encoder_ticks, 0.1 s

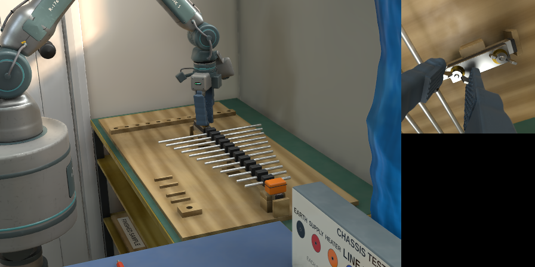R joints -8 38 103 0 39 40, 575 74 95, 0 0 -100, 54 84 1, 30. Torso joints 147. Base. Camera 177 -1747 707, 19 92 -33, 97 -22 -5
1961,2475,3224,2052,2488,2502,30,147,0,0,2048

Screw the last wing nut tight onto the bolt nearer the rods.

1966,2479,3216,2046,2492,2836,21,147,0,0,2048
